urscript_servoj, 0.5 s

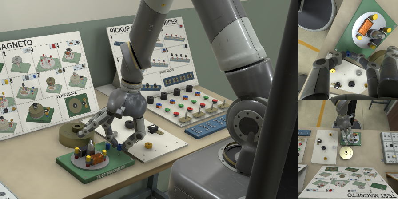R joints -11 31 -20 123 20 31 -69, 516 -40 58, 6 4 -100, 87 49 7, 11, tips 0 -18 176, 30 116 165, 0 16 178, -30 116 164. Torso joints 789. Camera -412 871 778, 62 -68 -40, -70 -71 11
servoj([-0.1906, 0.5410, -0.3468, 2.1454, 0.3550, 0.5485, -1.2004])
rq_move(237)
set_thumb([0.000, -0.018, 0.176])
set_index([0.030, 0.116, 0.165])
set_middle([0.000, 0.016, 0.178])
set_ring([-0.030, 0.116, 0.164])
set_torso([0.789])

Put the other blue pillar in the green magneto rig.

servoj([-0.1523, 0.5900, -0.3029, 2.1418, 0.4038, 0.4900, -1.2180])
rq_move(255)
set_thumb([0.000, -0.016, 0.175])
set_index([0.030, 0.119, 0.162])
set_middle([0.000, 0.013, 0.177])
